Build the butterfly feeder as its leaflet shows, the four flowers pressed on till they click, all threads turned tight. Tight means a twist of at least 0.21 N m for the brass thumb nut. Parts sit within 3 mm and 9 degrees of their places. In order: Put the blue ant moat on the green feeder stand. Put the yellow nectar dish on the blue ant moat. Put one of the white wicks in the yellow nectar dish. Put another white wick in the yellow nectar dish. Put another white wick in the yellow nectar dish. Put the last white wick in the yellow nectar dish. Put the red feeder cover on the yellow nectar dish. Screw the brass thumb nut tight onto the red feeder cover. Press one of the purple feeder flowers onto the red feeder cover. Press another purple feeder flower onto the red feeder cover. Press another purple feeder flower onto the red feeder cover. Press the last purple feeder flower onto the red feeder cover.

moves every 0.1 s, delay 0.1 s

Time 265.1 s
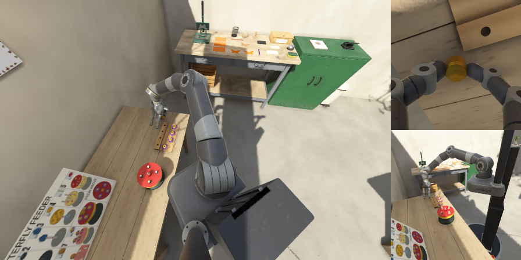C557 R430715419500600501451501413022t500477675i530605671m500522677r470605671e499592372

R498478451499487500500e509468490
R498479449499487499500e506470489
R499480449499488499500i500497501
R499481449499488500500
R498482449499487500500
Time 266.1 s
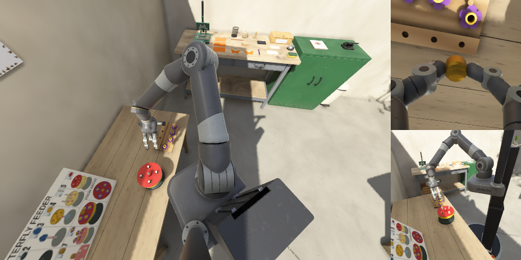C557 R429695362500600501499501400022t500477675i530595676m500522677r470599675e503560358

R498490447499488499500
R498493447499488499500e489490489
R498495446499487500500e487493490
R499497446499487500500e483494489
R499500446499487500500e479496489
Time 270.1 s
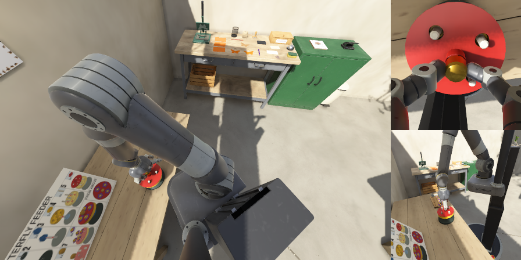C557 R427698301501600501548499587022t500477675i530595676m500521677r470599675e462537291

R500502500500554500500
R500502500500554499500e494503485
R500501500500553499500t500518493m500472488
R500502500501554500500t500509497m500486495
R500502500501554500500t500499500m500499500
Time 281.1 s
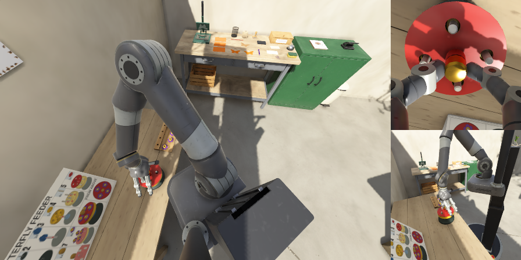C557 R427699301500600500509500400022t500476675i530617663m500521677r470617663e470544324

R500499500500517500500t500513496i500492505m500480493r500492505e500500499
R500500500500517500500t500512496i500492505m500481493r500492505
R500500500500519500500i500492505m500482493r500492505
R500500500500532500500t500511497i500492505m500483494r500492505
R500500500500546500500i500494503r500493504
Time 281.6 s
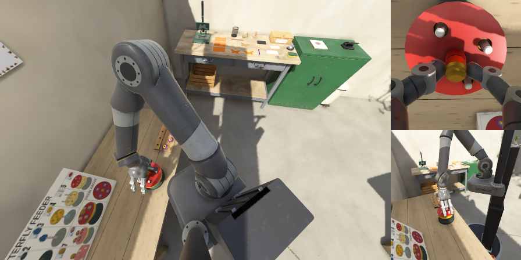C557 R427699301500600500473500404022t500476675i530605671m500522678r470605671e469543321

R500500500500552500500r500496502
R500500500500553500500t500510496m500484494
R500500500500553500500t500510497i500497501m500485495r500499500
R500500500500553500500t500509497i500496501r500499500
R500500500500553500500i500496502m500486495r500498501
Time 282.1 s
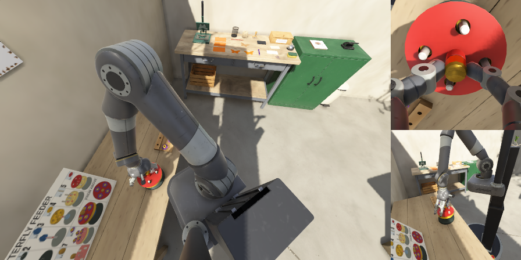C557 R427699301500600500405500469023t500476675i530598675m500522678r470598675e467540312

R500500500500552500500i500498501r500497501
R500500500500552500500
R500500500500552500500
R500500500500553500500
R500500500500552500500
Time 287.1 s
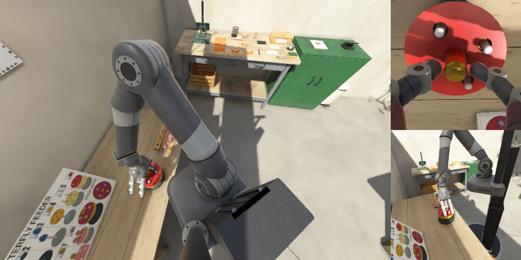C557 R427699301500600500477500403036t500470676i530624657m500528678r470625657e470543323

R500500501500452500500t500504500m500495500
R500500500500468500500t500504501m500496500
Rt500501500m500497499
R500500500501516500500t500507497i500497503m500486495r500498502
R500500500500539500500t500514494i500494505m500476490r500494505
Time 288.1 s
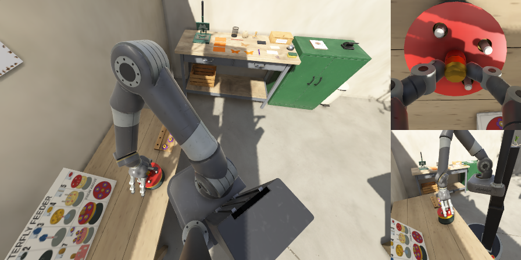C557 R427699301500600500467500406022t500476675i530615665m500521677r470615665e469543321

R500499500500553500500t500513496i500492505m500479492r500492505
R500499500500553500500i500492505m500480492r500492505
R500500500500552500500t500512496i500492505r500492505
R500500500500552500500i500492504m500481493r500493504
R501499500500553500500t500511496m500482493
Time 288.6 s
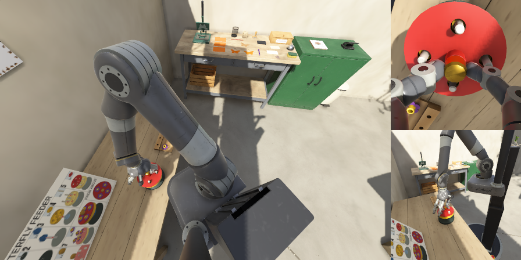C557 R427699301500600500402500480022t500475675i530603673m500521677r470602673e466540311

R501499500500553500500i500496502
R500500500500552500500i500497501
R500500499500552500500i500497501m500483494r500499500
R500499499500553500500
R500500499500553500500r500498500
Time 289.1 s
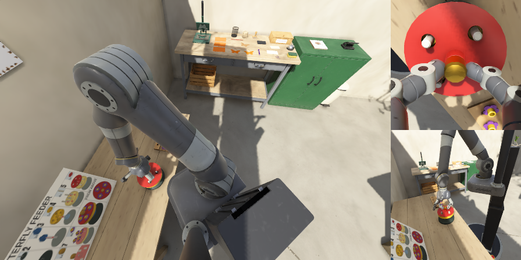C557 R427699301500600500433500574022t500475675i530595676m500521677r470598675e464538301

R500500500500552500500r500497501
R500499500500552500500e497499487
R499500499500552500500
R499500500500552500500
R499499500500552500500
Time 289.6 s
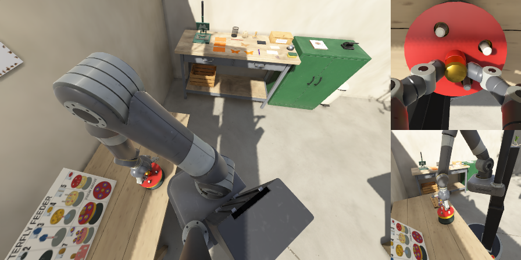C557 R428700301500600500530500595022t500476675i530594676m500521678r470595676e461538293

R499500500500553500500
R499500500500553500500
R499499500500552500500
R499500500500552500500t500510497m500484494e497502483
R499500500500553500500t500505499m500492498
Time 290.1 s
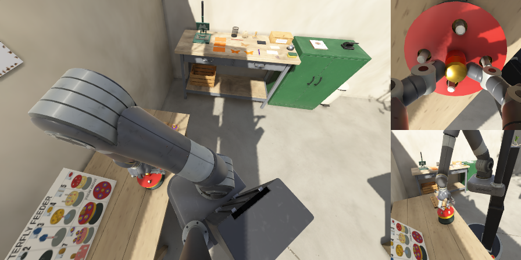C557 R428700301500600500595500533022t500476675i530594676m500521678r470594676e459539283

R500499500500552500500t500499500m500499500
R499500500501538500500t500498500m500501500
R500500500501516500500t500497500m500502500
R500500501500503500500t500496500m500503500
Rt500497500
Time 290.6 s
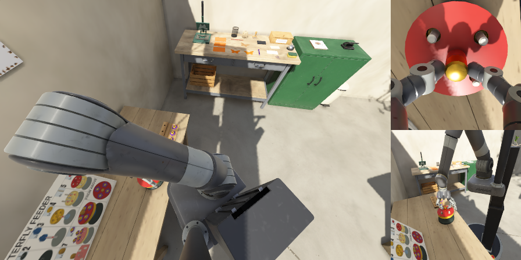C557 R427699301500600500586500449027t500474675i530594676m500524678r470594676e458540274

Rt500499500m500502499
hold
R501500499500485500500t500499500i500514493m500502500r500514493
R501500500500463500500i500520489r500517491
R500500501500450500500t500498500i500520488r500517490e505496522
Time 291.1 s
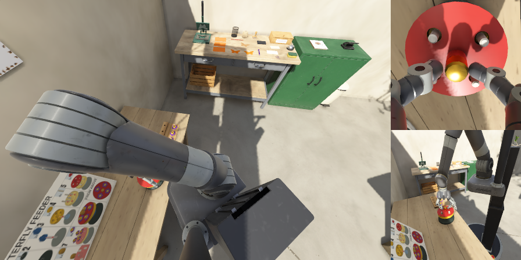C557 R427699301500600500591500457032t500471675i530597675m500527678r470597675e458540276

R500500500500447500500i500516489m500501500r500516489
R500499500500447500500i500512491r500514490
R500500499500448500500r500510492
R500500500500448500500i500504497
R500500500499448500500r500503497
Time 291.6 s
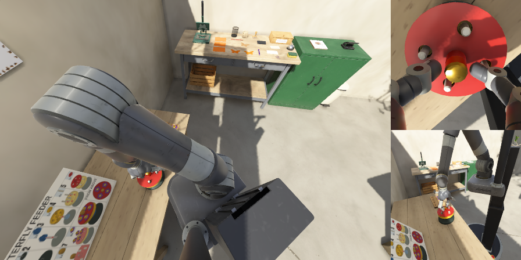C557 R427699301500600500584500554035t500470675i530623658m500528678r470622659e460538286

R500500500499448500500
R500499500500448500500i500502498
R501499500500448500500
R501500500500448500500r500504496
R500500501500448500500
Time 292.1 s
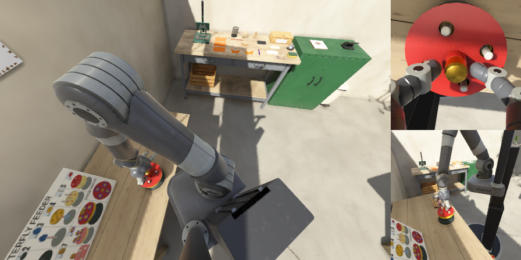C557 R427699301500600500496500600036t500469675i530623659m500528678r470622660e462538295

R500500500500448500500e504502521
R500500500500448500500r500503497
R500500500500448500500
R500500500500448499500r500503497
R501500500500448499500
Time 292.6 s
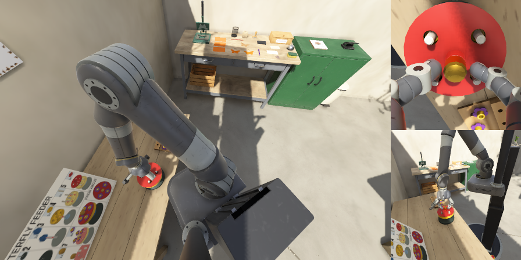C557 R427699301499600500412499548036t500469675i530623659m500528678r470621660e465539305

R500500500500448500500
R500500500500448500500r500503497
R500500500500448500500
R500500500500447500500
R501500501500447500500r500503497
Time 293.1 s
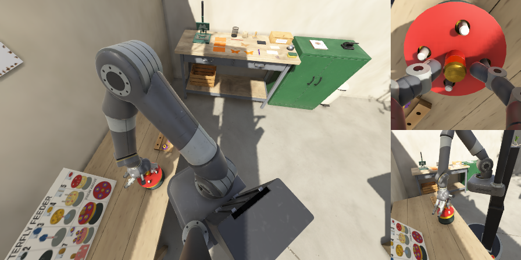C557 R427699301500600500414500449036t500469675i530623659m500528678r470620661e467541314

R501500501500448499500
R500500500500449500500r500503497
R499500500500450500500r500503497
R500500499500450500500t500507500i500502498m500495500r500506494
R500500500500450500500t500509500
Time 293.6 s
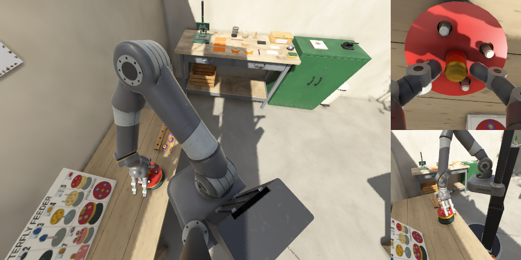C557 R428699301500600500498500400036t500469675i530623659m500528678r470618663e470544324

R500500500500460500500t500504500m500495500
R500500500500480500500t500504500m500495500
Rm500495498r500506495
Rt500511497i500499500m500483494r500503498
Rt500519493i500496503m500472488r500498501
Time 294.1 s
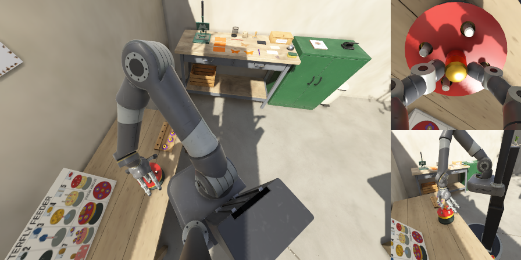C557 R428699301500600500553500415025t500475676i530622660m500524678r470620661e471546328

Rt500522491i500493506m500469486r500492506
Rt500522491i500494505m500468486r500492506
R500500500500510500500i500495503r500492506
R500500500500529500500i500496503r500492505
R500500500500543500500i500498501r500492505
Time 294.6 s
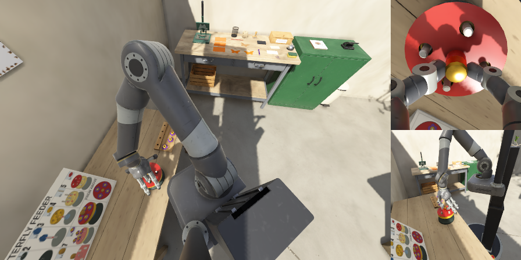C557 R427700301500600500547500412022t500477675i530611668m500522678r470613666e471546328

R500500500500548500500i500501499r500492505e497495489
R500500500500548500500r500492505
R500500500500548500500i500497502r500492504
R500500499500548500500i500495503
R500500499500548500500
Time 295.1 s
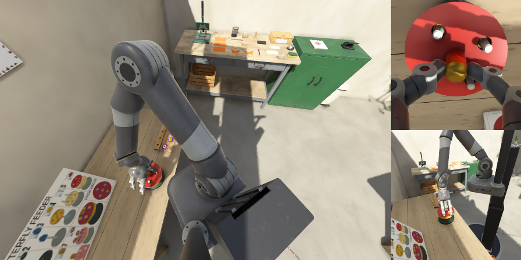C557 R428699301500600500460500408022t500477675i530608670m500522678r470601674e469543321

R500500500500548500500r500496502
R499500500500548500500i500498501
R499500500500548500500
R499500500500547500500i500498501
R499500500500547500500
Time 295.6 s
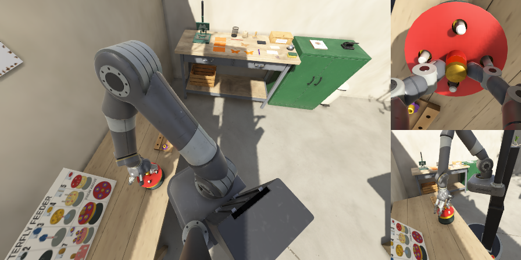C557 R428700301500600500402500478022t500477675i530603673m500522677r470595676e466540312

R499500500500548500500i500498501
R499500500500548500500
R499500500500548500500
R500500500500548500500i500498501
R499500500500548500500
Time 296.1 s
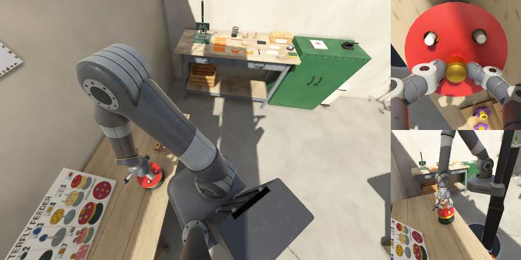C557 R428700301500600500425500566022t500477675i530601674m500522677r470594677e464539303

R499500500500543500500e497500489
R500500500500533500500
R500500500500526500500
R499500500500524500500
R500500500500524500500
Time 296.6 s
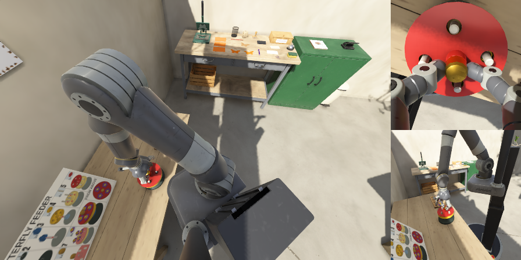C557 R428699301500600500490500599022t500477675i530599675m500522677r470594677e462538297

R500500500500525500500
R500500500500525500500
R500500500500525500500
R500500500500524500500
R500500501500524500500
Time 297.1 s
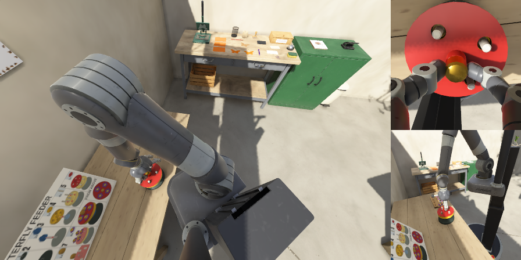C557 R428700301500600500537500593022t500477675i530599675m500522677r470594677e461538292

R500500501500525500500
R500500500500525500500
R500500500500525500500
R500500500500525500500
R500500500500522500500
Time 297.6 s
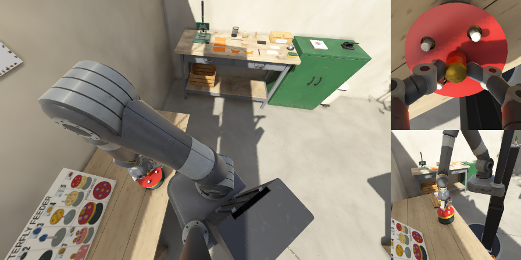C557 R427700301500600500576500565021t500477675i530599675m500522677r470594677e460538288

R500500500500516500500e499500499
R501500500500511500500
R500500500500509500500
R500500500500498500500
hold
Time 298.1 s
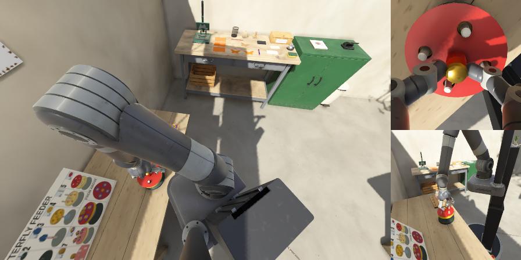C557 R427700301500600500591500541021t500477675i530599675m500522677r470594677e460538286

hold
hold
hold
R500500500500509500500i500499500m500470487
R500500500500518500500
R500500500500520500500i500498500
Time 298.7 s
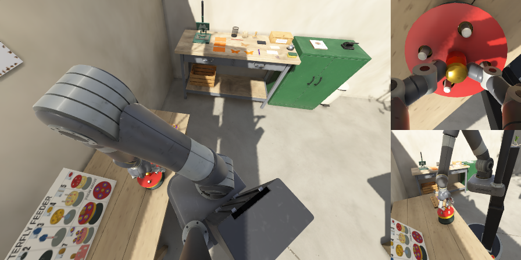C557 R427700301500600501591500542021t500477675i530599675m500522678r470594677e460538285

R500500500500519500500i500497501
R500500500500512500500
hold
hold
Rt500516494m500476491
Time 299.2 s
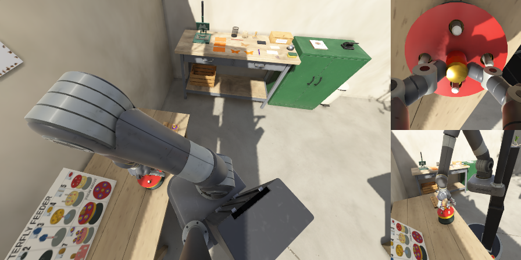C557 R427700301500600501598500519022t500477675i530595676m500522678r470594677e459539283

Rt500505498m500492497
Rt500499500m500501500
Rt500498500m500502500
Rt500497500m500502500
Rt500496500m500503500
Rt500493500i500514492m500505500r500515492
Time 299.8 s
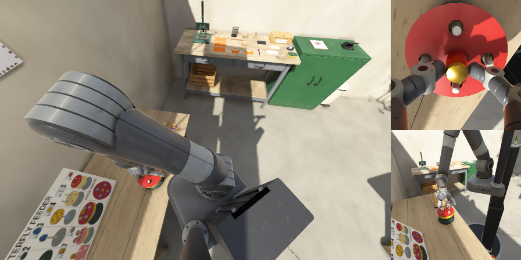C557 R427700301500600501598500518028t500474676i530595676m500525678r470594677e459539283

Rt500495500i500517491m500504500r500520488
Ri500517490m500502500r500521487
Ri500515490r500516489
R500498500i500513490r500511491
R500488500r500507494
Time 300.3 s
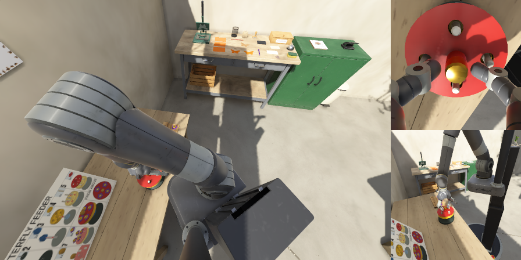C557 R427700301500600501598500518038t500469676i530615665m500529678r470617663e459539283

R501479501
R503480506500499500500i500502498r500503497
R505487514500497500500m500499500r500504496
R508499528500495499500t500503499i500499500m500494498r500503497
R513508540500495499500t500502500i500501499m500498500r500504496
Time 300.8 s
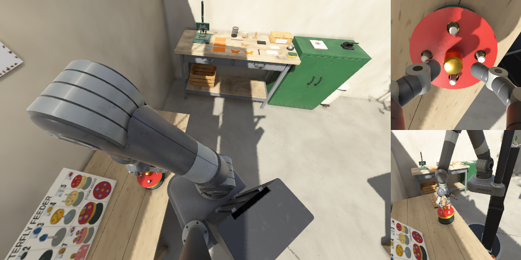C557 R428692304500600501598500520038t500469676i530624658m500529678r470620661e466534282

R515513546500495500500t500504499i500500501m500494498r500503497
R516516547500494500500t500499501i500502499m500501501r500505496
R516517548500494500500t500500501m500502501
R516517548500495499500m500503501
R516517548500495500500r500504496
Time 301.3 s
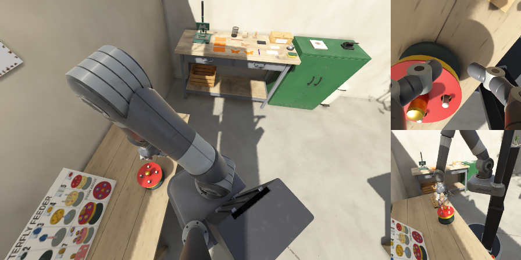C557 R436699329501600500595499531033t500470676i530625657m500526678r470621660e463539302

R516517547500495500500
R516516547501495500500
R516516548501495500500r500504496e508517539
R516516547501494500500r500503497
R515515545501494500500
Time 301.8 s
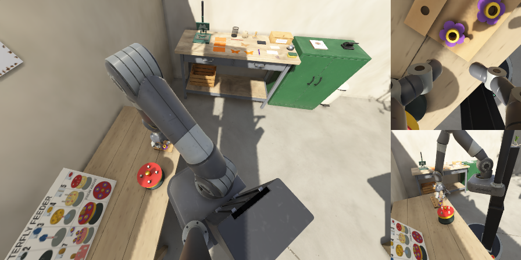C557 R445708356501600500591499541034t500470676i530625657m500527678r470622660e465548324

R512512536500495500500
R509508525500495500500
R505504512501497500500r500503497
R501501503
hold
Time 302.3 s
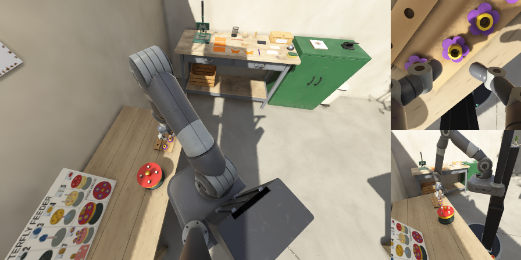C557 R451714372502600500587498549034t500470676i530625657m500528678r470621661e469555337

Rr500503497
R500501501
R499511502r500503497
R499522503t500505500m500496500r500506495
R499526503t500513500m500488500
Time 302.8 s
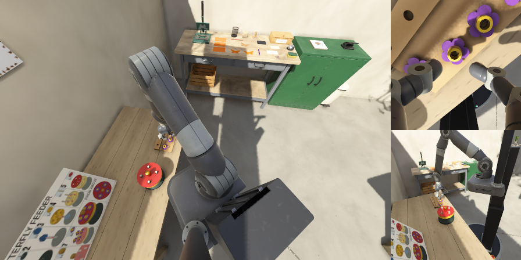C557 R450716373502600501587498549034t500470676i530625657m500528678r470618662e467557338

R500522501m500488500
R500512499t500504499m500495499
Rt500510496i500497503m500486495r500498501
Rt500517492i500494506m500474488r500494505
Rt500522490i500491507m500468485r500491507
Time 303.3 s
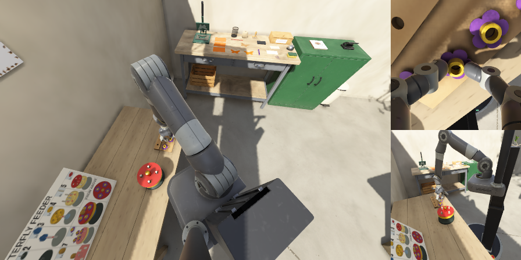C557 R450725374502600501587498549019t500478676i530624657m500520678r470623658e465563342

R501501499i500491507r500493506
R501492499i500491506r500495504
R500481497i500496503r500497502
R495474488500499500500t500515494i500499501m500476490r500497502
R490475476t500509497i500500499m500484495r500497502
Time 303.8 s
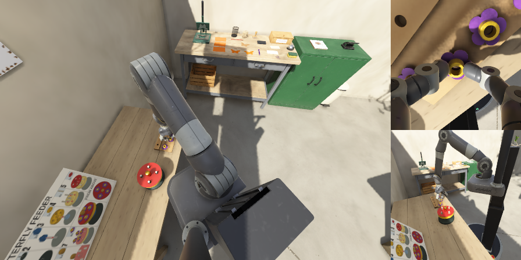C557 R450721373502600501587498549016t500480675i530607671m500519677r470610669e466560339

R485477465500499499500t500511497m500483494
R482478458t500513495i500499500m500479491
R481480455t500515494i500494503m500475489
R481481455500499500500t500517493i500492504m500472488
R480481455t500519492m500470486e498483465
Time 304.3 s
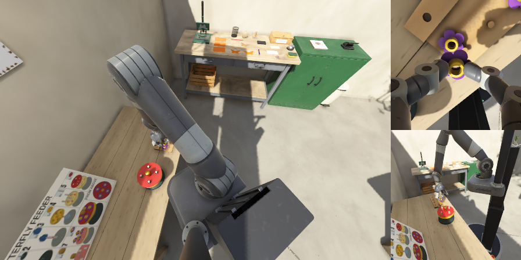C557 R442708354502600502586498550017t500479676i530605671m500519677r470606672e463548321

R481481455499499500500t500520491i500494503m500469485
R481481455i500495502
R481481455499499499500
R481481456
R482481458500498500500
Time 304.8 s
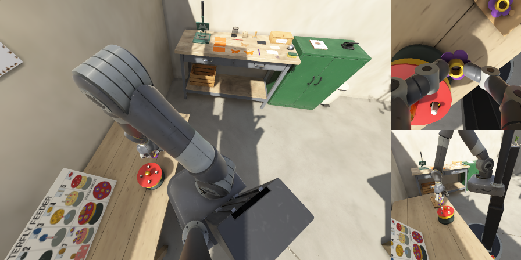C557 R432698331502600501586498552016t500480675i530596676m500519677r470606672e463539300

R486485467
R491490477t500518493m500472487
R495495489t500516494i500499500m500475489
R498498497t500510496i500498501m500483493r500501499
Rt500508497i500499501m500486495
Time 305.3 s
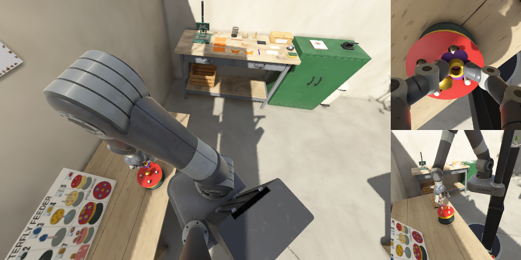C557 R425690313502600502585497553016t500480675i530594676m500519677r470606672e466534288

hold
R500502500499499500500i500501500r500504497
R500511500500498499500
R499520500501497498500
R498522500501497499500
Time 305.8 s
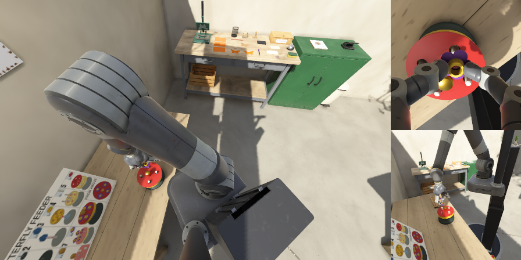C557 R424692313503600501584497555017t500479676i530594677m500519677r470602674e463536289

R499520500501498500500
R501517500t500511496m500482493
R501515500500500500500t500510497m500484494
R500512500t500509497m500485494
R500509500
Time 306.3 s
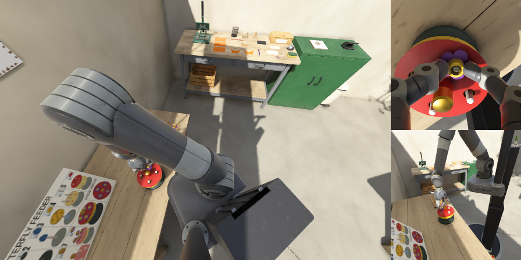C557 R424703313504600503582495557017t500479676i530594677m500519677r470601674e455543290

R500508500t500510496m500484494
R500509500t500512496m500481493
R501510500t500514495m500477492
R501509500t500516494m500474490
R501504500t500518493m500471488
R501499500t500520492m500468486
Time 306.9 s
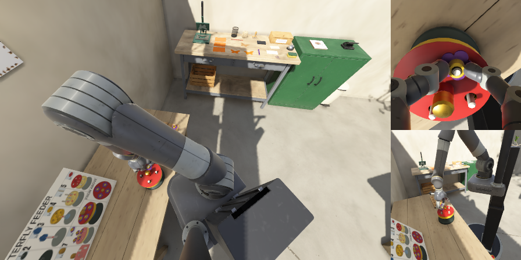C557 R424704313503600503582496557017t500480675i530594677m500520677r470601674e453544291

R501498500
Rt500518493m500472488
Rt500513495i500499500m500481492r500505497
Rm500480492r500506496
Rt500511496m500484494r500504497
Rt500504499i500501500m500494498r500501500
Rt500499500m500501500r500499500
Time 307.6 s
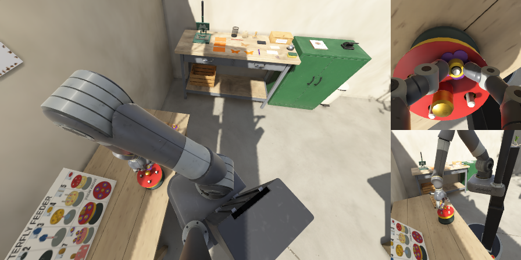C557 R424703313504600503582495557017t500479675i530593677m500519677r470602674e454543291

Rt500498500m500502500
Rt500497500m500503500r500498501
Rt500496500m500503500r500497502
Rt500494500i500515492m500505500r500509494
Ri500522487r500518488
Ri500522486r500516489
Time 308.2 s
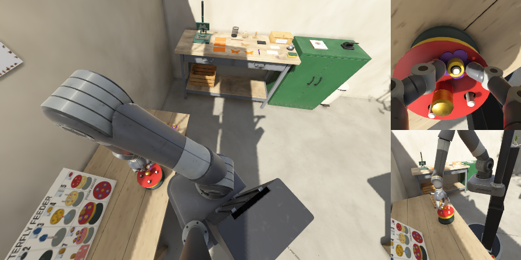C557 R424703312504600503582495557027t500474676i530597676m500524678r470601675e454543291

Ri500515489r500513490
R500498500i500511492r500509492
R500489500i500507494r500508493
R500481501500499500500
R503480507500495500500i500502498
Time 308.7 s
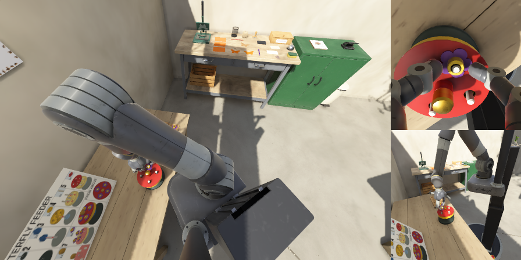C557 R424701312504600503582495557033t500471676i530622659m500527678r470622659e456542290

R506485516500491500500m500501500
R510496529499489500500
R514506539499488500500
R516513544500487500500
R516517543500487501500
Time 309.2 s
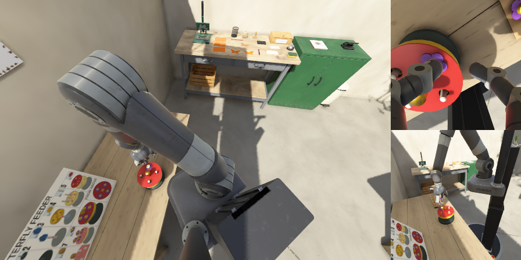C557 R429696324503600503571496570033t500471676i530624657m500527678r470624657e462538298

R516520542499488501500
R516522542500488500500
R515523541500487500500
R514523536500487501500
R512520528500488501500
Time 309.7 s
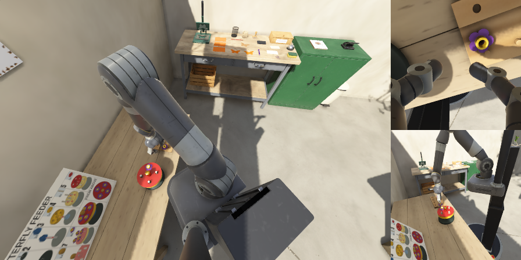C557 R436707346502600502553497585034t500471676i530624657m500528678r470624657e462547320

R508514520500489501500
R504507510500493500500
hold
hold
hold
